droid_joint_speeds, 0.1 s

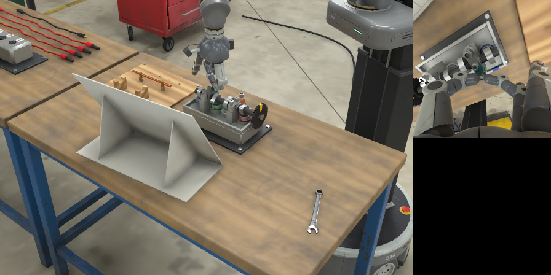R joints 13 40 2 109 -12 35 79, 565 -103 929, 0 -1 -100, -11 -99 0, 8, tips 0 -17 157, 30 108 170, 0 14 160, -30 95 176. Torso joints 869. Base. Camera 1258 1239 1803, -36 -73 -58, -89 45 -1

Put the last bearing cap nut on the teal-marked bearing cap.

[0.00, 0.00, 0.00, 0.00, 0.00, 0.00, 0.00, 0.93, 0.000, -0.020, -0.001, 0.000, 0.000, 0.000, 0.000, 0.013, 0.001, 0.000, 0.000, 0.000, 0.000, 0.000, 0.000, 0.00]
